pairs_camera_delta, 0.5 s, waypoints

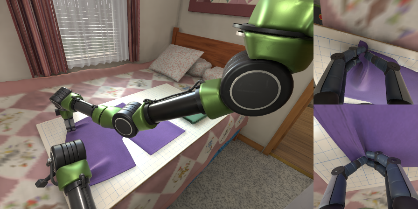R -465 128 818, -9 85 52, 54 48 -69, 0, tips 0 -4 140, 12 8 144, -12 7 144. L -316 303 565, -8 85 52, -79 -38 48, 0, tips 0 5 141, 12 -8 144, -12 -9 144. Base. Camera 614, 9 -84 -53

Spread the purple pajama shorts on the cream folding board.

R: position x=+2 y=+5 z=+0 rotation rx=+0.0 ry=+0.2 rz=+0.3 thumb thumb_x=+0 thumb_y=+21 thumb_z=-13 index index_x=+0 index_y=-19 index_z=-10 middle middle_x=+0 middle_y=-18 middle_z=-9 | L: position x=-4 y=+2 z=+3 rotation rx=-0.1 ry=+0.9 rz=+0.0 thumb thumb_x=+0 thumb_y=-21 thumb_z=-13 index index_x=+0 index_y=+20 index_z=-10 middle middle_x=+0 middle_y=+20 middle_z=-10 | base forward=+0 left=+0 turn_left=+0.0
